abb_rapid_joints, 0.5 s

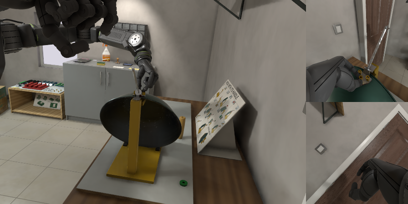R joints 84 63 -56 113 42 -65 50, 602 -278 510, 64 0 -77, 77 0 64, 11, tips 14 23 91, 14 56 92, 5 36 62, -8 34 55, -17 33 50. L joints 102 59 -105 87 129 -48 -1, 567 216 313, -23 -48 -85, -90 43 0, 0, tips 12 -32 103, 13 -48 105, 6 -38 53, -9 -36 47, -19 -35 43. Torso joints 784. Base. Camera 701 -532 538, -11 94 -33, 99 15 8
T_ROB_R: MoveAbsJ [84.2,63.2,-55.6,113.3,41.9,-64.8,50.1], vmax, fine, tool0;
T_ROB_R: g_MoveTo 10.7;
T_ROB_R: Set_thumb [14.3,22.9,90.9];
T_ROB_R: Set_index [14.4,56.1,92.0];
T_ROB_R: Set_middle [5.0,36.2,62.2];
T_ROB_R: Set_ring [-7.9,33.6,55.3];
T_ROB_R: Set_little [-17.4,33.2,50.4];
T_ROB_L: MoveAbsJ [102.2,59.1,-105.0,87.5,129.2,-48.4,-1.0], vmax, fine, tool0;
T_ROB_L: g_MoveTo 0.0;
T_ROB_L: Set_thumb [11.5,-31.6,103.5];
T_ROB_L: Set_index [13.5,-47.9,104.7];
T_ROB_L: Set_middle [5.5,-37.9,52.8];
T_ROB_L: Set_ring [-8.5,-36.0,47.2];
T_ROB_L: Set_little [-18.7,-35.0,42.7];
Set_torso [784.3];
Set_base [0.0,0.0,0.0];

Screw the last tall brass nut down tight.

T_ROB_R: g_MoveTo 10.8;
T_ROB_R: Set_thumb [14.2,23.1,90.8];
T_ROB_R: Set_index [15.0,55.3,92.0];
T_ROB_R: Set_middle [5.0,36.3,62.3];
T_ROB_R: Set_ring [-8.0,33.6,54.9];
T_ROB_R: Set_little [-17.7,33.2,49.8];
T_ROB_L: MoveAbsJ [105.2,61.0,-108.0,92.4,123.0,-43.4,9.3], vmax, fine, tool0;
T_ROB_L: g_MoveTo 0.6;
T_ROB_L: Set_thumb [11.5,-30.6,103.5];
T_ROB_L: Set_index [13.4,-49.0,104.9];
T_ROB_L: Set_middle [5.5,-38.0,52.8];
T_ROB_L: Set_ring [-8.6,-36.1,47.1];
T_ROB_L: Set_little [-18.5,-35.0,42.5];
